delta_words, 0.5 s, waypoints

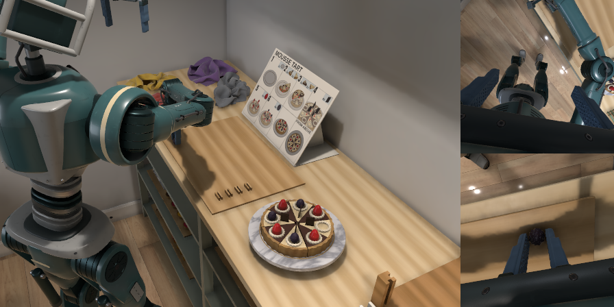R -204 899 1398, -1 100 -1, -46 0 89, 26. L -289 408 1223, 0 100 0, 91 0 -41, 110. Base. Camera 928, 0 57 82, 100 0 0

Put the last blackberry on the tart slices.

R right 0 close 6 B500500500
